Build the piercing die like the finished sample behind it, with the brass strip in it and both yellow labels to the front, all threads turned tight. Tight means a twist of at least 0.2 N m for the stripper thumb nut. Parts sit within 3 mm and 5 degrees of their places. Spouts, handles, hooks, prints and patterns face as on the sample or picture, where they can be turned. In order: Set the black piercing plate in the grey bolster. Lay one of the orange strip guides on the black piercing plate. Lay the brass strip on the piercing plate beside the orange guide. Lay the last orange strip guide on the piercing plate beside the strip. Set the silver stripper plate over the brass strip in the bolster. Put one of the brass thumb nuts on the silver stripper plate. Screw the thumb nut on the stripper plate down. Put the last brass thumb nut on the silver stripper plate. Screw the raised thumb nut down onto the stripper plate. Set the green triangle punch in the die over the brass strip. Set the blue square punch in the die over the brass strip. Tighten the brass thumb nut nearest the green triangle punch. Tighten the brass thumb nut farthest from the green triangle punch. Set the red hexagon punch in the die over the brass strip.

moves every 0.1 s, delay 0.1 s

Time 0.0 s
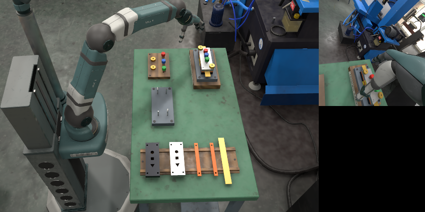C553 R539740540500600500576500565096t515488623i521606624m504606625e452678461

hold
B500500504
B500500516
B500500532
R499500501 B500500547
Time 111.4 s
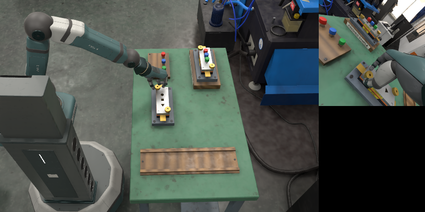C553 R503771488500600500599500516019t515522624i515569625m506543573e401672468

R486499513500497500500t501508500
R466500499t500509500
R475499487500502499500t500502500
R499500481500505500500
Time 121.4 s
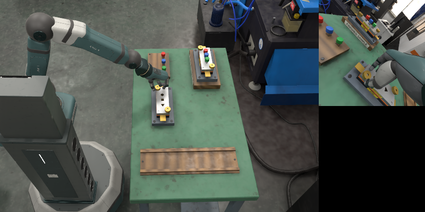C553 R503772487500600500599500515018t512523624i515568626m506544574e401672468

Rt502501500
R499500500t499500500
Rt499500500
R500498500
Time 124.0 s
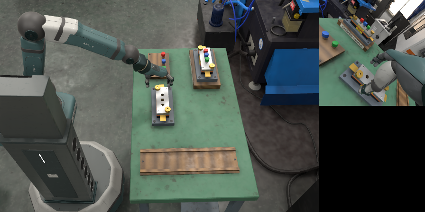C553 R502763481500600500600500510075t515503624i523593626m506593625e396670466

R510498447499511500500t500513500i500489500m500488500
R509498451500510500500t500511500i500488500m500488500
R507499461500508500500t500509500i500488500m500489500
R504500473500505500500t500503500i500498500m500498500
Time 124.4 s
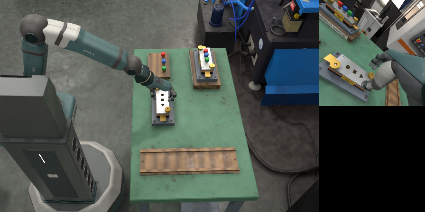C553 R506762461500600500600500494046t515517625i523579625m506578625e398671464

R502499486t500498500i500499500m500499500
R500500495500501500500t500503499i500497499m500497499
R500500498t501517496i499489498m500490497
Rt500501500i500499500m501500500
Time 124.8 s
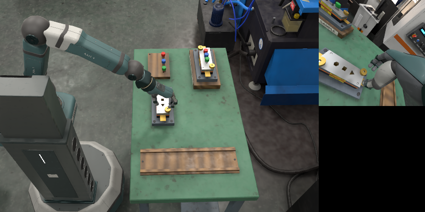C553 R508762455500600500599500489038t515520624i523574625m506572625e399671463

Rt500497501i501501501m500501501 B501500500
Rt499494502i501502501 B508500500
B520500500
B534500500
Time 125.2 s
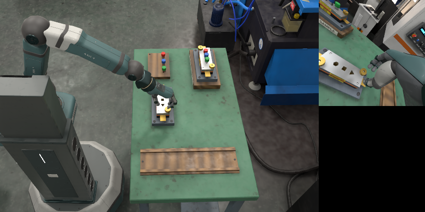C553 R508762456500600501599500489032t515523624i524570625m506570625e400671466

B545500500
B554500499
B560500499
B565500499
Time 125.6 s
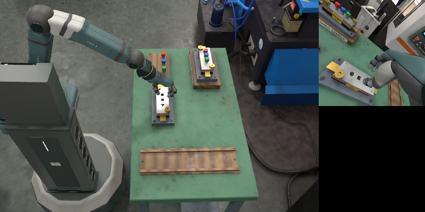C553 R508762473500600501599500489032t515523625i524570625m506570625e400671481

B567500499
B566500499
B562500500
B555500500
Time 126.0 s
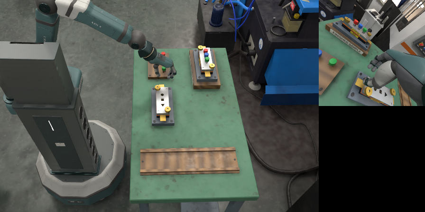C553 R509762500500600500599500488032t515523625i524570625m506570625e400671508

B547500500
B536500499
B525500500
B512500500
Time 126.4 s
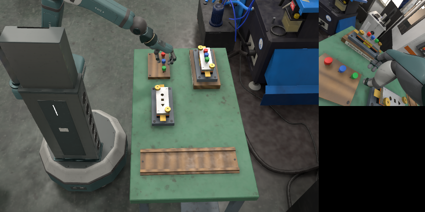C553 R509762520500600500599500488032t515523625i524570625m506570625e401671529

hold
hold
hold
hold
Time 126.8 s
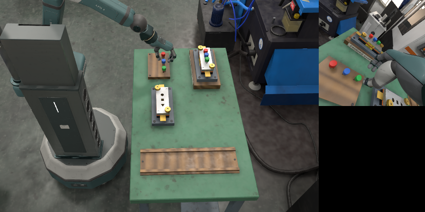C553 R509762523500600500599500488032t515523625i524570625m506570625e401671532

hold
hold
hold
R500513501
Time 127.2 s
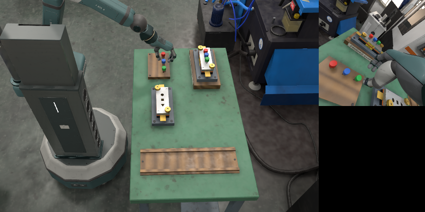C553 R509762523500600500599500488032t515523625i524570625m506570625e401671532

R500526502
R500530502500499500500
R500526502
R500522501
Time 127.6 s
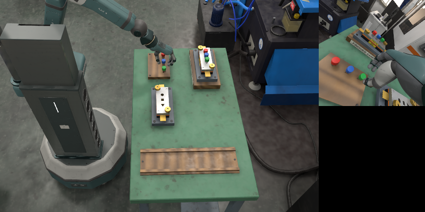C553 R509770524499600500599501489032t515523625i524570625m506570625e405672531

R500518500
R500511500
hold
hold
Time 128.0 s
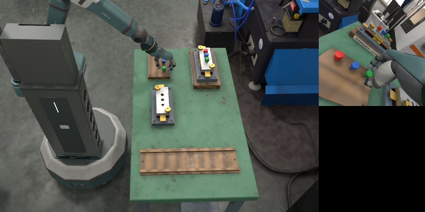C553 R509778524500600500599500489032t515523625i524570625m506570625e409674531

Rt500507500i500495500m500496500
hold
Rt500507500i500495500m500495500
Rt500505500i500495500m500495500
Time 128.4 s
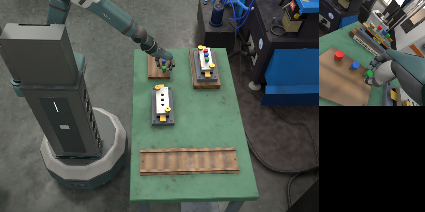C553 R509778524500600500599500489021t515530625i524565625m506566625e409674531

Rt500505500i500495500m500495500
Rt500505500i500495500m500495500
Rt500501499i500499500m501500500
Rt500505498i499498499m500499499
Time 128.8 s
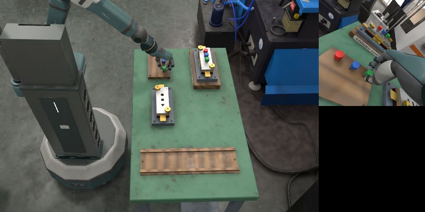C553 R509778524500600500599500489015t515532625i524562626m506562626e409674531

Rt501510497i499496498m500497498
Rt501511497
Ri499495499m500496499
hold
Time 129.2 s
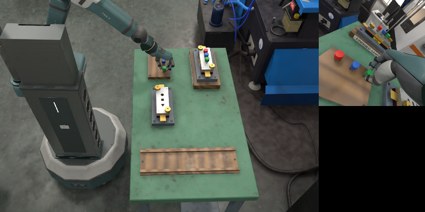C553 R509778524500600500599500489014t515533624i524562625m507562625e409674531

Rt501509498
hold
hold
R500494500
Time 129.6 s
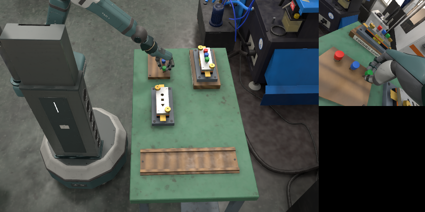C553 R509778524500600500599500489013t515533625i524562626m507562625e409674531

R500487500
R500481500
R500477500
R500472499
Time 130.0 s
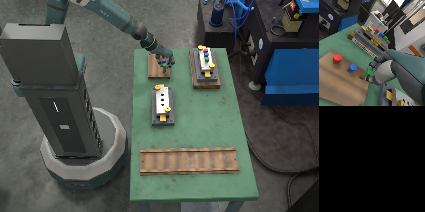C553 R509772524500600500599500489013t515533625i524562626m507562625e406673531

R500468499
R500471500
R500480500
R500490500
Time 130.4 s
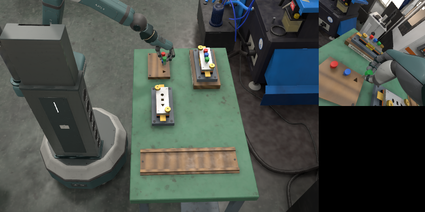C553 R509760524500600500599500489013t515533625i524562626m507562625e400671532

R500496500
hold
hold
hold
B496500500
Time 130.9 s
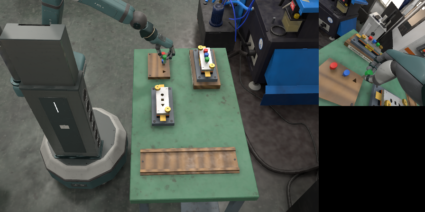C553 R509759524500600500599500489013t515533625i524562626m507562625e400671532

B488500500
B479500500
B470500500
B463500501
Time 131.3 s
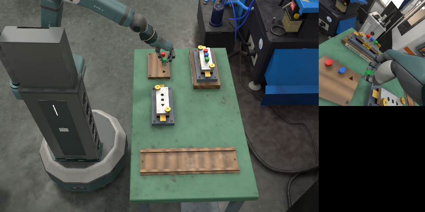C553 R509759518500600500599500489013t515533625i524562626m507562625e400671527

B455500501
B449500501
B442500500
B437500501
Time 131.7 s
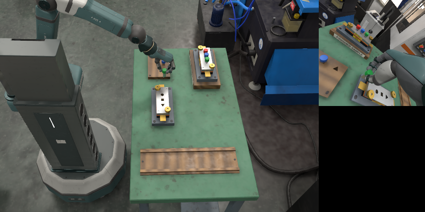C553 R509759499500600500599500489013t515533625i524562626m507562625e399671510

B433500501
B430500501
B428500500
B426500501
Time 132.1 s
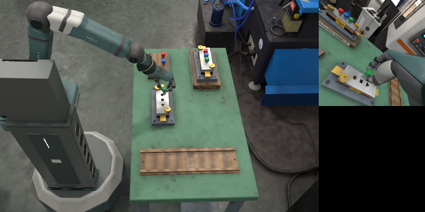C553 R508759471500600500599500489013t515533625i524562626m507562625e399671482

B426500501
B428500501
B431500500
B434500501
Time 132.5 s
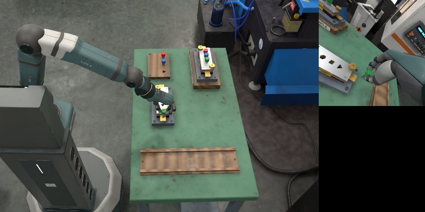C553 R507759437500600500599500490013t515533625i524562626m507562625e398671444

B437500501
B443500501
B449500500
B456500500
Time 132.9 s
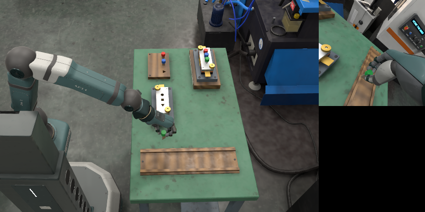C553 R507759415500600500599500490013t515533625i524562626m507562625e398671425

B464500500
Rt501508497i499495498m499495497 B472500500
B480500500
B489500500
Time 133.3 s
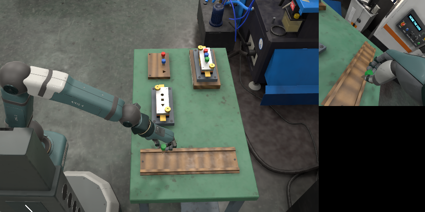C553 R507759401500600500599500490013t515533624i524561625m506562625e397671409

Rm500497499
hold
hold
hold
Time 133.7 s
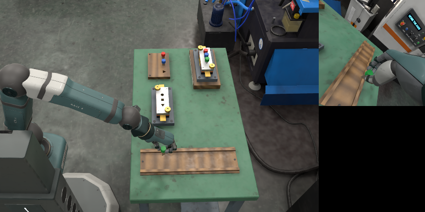C553 R507759399500600500599500490013t515533624i524561625m506562625e397671406

hold
hold
R501500513500497501500
R501500527500494503500
R502499540500491505500
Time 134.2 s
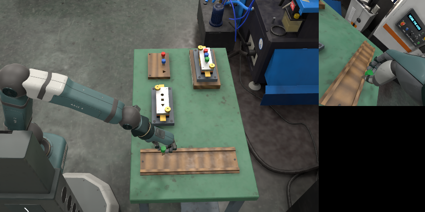C553 R507759401499600500600501491013t515533624i524561625m506562625e397671406

R503499549500489506500
R503500554500488506500
R503500555500488506500
R503499556500489506500
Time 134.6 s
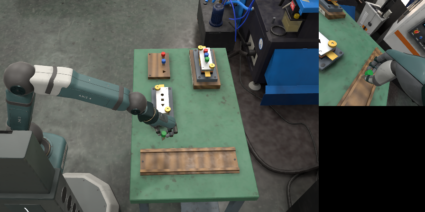C553 R508759419491600499599509506013t515533624i524561625m506562625e401672409

R503499556500489506500
R502500557499489506500
R502500557499489506500
R502500557499489506500
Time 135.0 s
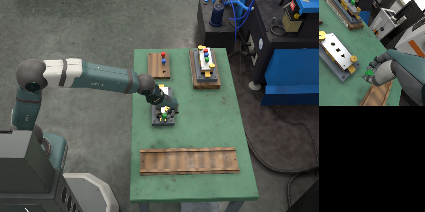C553 R508759441483598496596518522013t515533624i524561625m506562625e408675415

R503501554498490506500
R503505542498492507500
R503510529497495508500
R503512516497498507500
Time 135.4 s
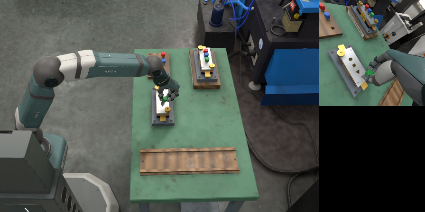C553 R509759461475596490590527535013t515533624i524561625m506562625e417680423

R503511507498500506500
R502506502499500503500
hold
hold
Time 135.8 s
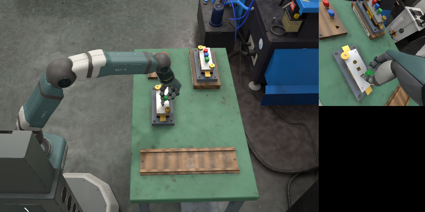C553 R510764465467593486586536535013t515533624i524561625m506562625e424685427

hold
R500501500
R500502500
R500503500
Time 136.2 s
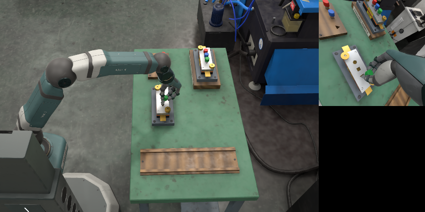C553 R510764466467593486586536536013t515533624i524561625m506562625e424685427

hold
R501501500
R502500501
hold
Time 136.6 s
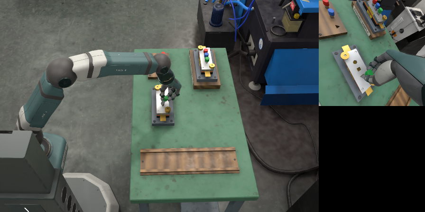C553 R510765466467593486586536536013t515533624i524561625m506562625e424685427

R500501501501501498500
R497501499503501493500
R494500498504500489500
R493499497505499487500
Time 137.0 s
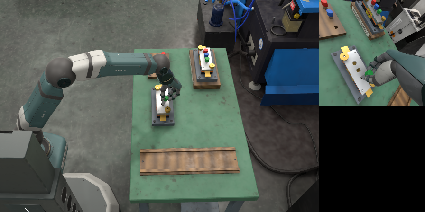C553 R511765466470595488588532535013t515533624i524561625m506562625e422684426

R493500497505500486500
R493501497505500487500
R493502497505500489500
R494503498504500490500
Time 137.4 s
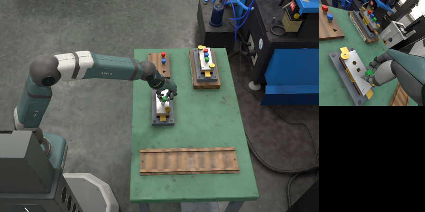C553 R508765465489599495592512538013t515533624i524561625m506562625e413677422

R495503498503500491500
R497501499502500495500
R499500500501500498500
hold
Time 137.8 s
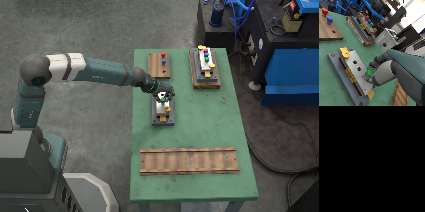C553 R507766464501600500593499538013t515533624i524561625m506562625e407675420

hold
R499504500
R499509500t500506499i500496499m500497499
R500507500501501500500t500502500i500499500m500499500
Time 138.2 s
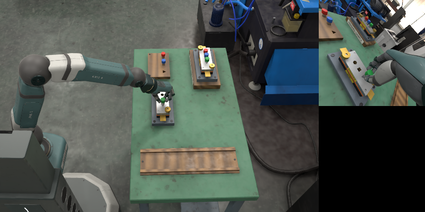C553 R507768464502600500593499538013t515533624i524561625m506562625e408675420

Rt500499500i500501500m500501500
R500500499500500500500t500497500i500504500m500503500
Rt500495500i500505500m500505500
R500500500t500492500i500508500m500508500
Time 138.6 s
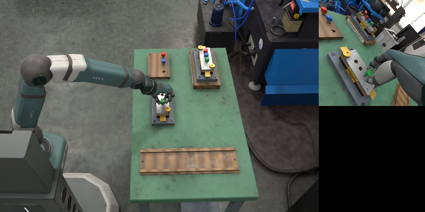C553 R507769464502600501593498537017t515531625i524563625m506563625e408675420

Ri500505500m500505500
hold
hold
hold
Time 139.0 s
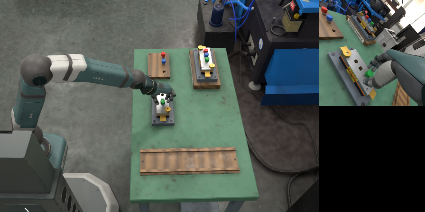C553 R507769464502600501593498537031t514523624i524570625m506570625e408675420

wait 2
R500489500
R500479498
R501479488500503500500
R502487477500505501500
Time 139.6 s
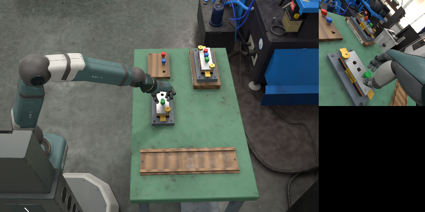C553 R507765464502600501593498537031t514523624i524570625m506570625e406674420

R502495475499505502500
R501501480499504502500
R501502489
R501501495
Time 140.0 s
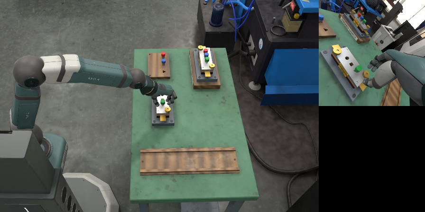C553 R507762455500600500595500531031t514523624i524570625m506570625e404673417

hold
hold
R500500500
B506500500
